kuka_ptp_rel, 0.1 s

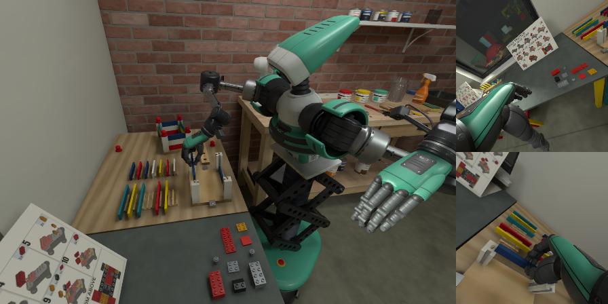R joints 111 37 -101 122 54 -87 100, 494 -62 898, 6 -2 -100, 98 -20 6, 3, tips 15 37 124, 24 55 126, 7 55 125, -10 43 56, -22 42 51. L joints 122 135 -64 128 107 -94 -3, 233 483 1068, 0 1 -100, -100 -1 0, 96, tips 15 12 123, 21 -106 124, 4 -106 125, -13 -107 122, -28 -104 102. Torso joints 184. Base. Camera 651 649 1385, -34 -78 -52, -92 38 3

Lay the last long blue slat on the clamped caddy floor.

R: PTP_REL {A1 -0.16, A2 -0.11, A3 -0.10, A4 -0.20, A5 -0.19, A6 0.12, A7 0.02}
R: GRIP(0.0)
